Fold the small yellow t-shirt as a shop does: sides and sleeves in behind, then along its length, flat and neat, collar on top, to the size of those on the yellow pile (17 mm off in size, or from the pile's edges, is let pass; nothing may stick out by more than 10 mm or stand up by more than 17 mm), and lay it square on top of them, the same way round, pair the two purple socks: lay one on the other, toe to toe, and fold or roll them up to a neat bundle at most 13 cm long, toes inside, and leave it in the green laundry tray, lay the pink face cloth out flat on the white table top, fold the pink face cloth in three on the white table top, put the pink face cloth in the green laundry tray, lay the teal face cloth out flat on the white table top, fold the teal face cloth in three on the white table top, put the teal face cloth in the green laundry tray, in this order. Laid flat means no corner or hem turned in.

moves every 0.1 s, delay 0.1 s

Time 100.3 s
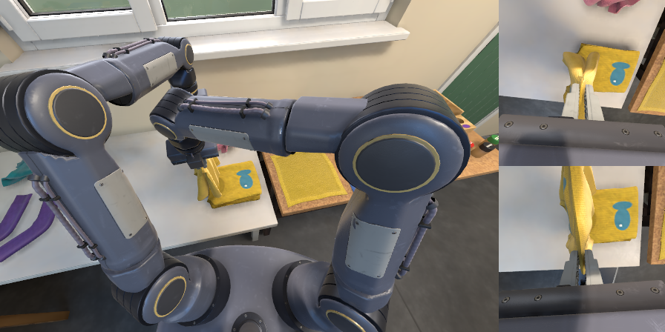C555 R466613325495597522597499524008e537536278 L457613359502599489597500525008e442538290 E503555

hold
hold
hold
hold
hold
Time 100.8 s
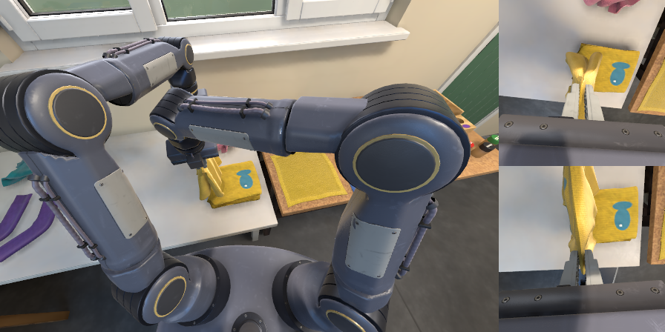C555 R466613325495597522597499524008e537536278 L457613359502599489597500525008e442538290 E503555

hold
hold
hold
hold
hold
